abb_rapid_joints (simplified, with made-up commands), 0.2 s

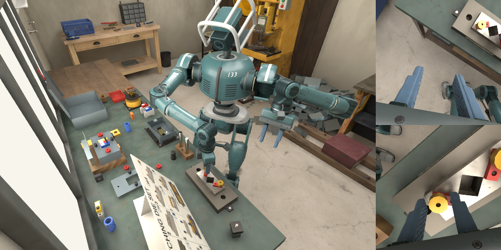R joints 88 0 -97 74 -90 83 -51, 463 72 74, 0 1 -100, 82 57 0, 35. L joints 84 74 -57 127 -87 100 41, 386 294 251, 30 -5 -95, -19 -98 0, 44. Torso joints 404. Base. Camera 1040 282 788, -71 -36 -61, -44 90 -3
T_ROB_R: MoveAbsJ [88.2,0.1,-96.6,73.6,-89.7,82.8,-50.9], v10, fine, tool0;
T_ROB_R: g_MoveTo 34.6;
T_ROB_L: MoveAbsJ [83.5,73.8,-56.6,126.9,-87.0,99.8,40.9], v10, fine, tool0;
T_ROB_L: g_MoveTo 43.7;
Set_torso [404.3];
Set_base [0.0,0.0,0.0];

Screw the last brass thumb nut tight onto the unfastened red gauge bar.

T_ROB_R: MoveAbsJ [88.1,-0.1,-96.5,73.3,-89.6,83.1,-78.3], v10, fine, tool0;
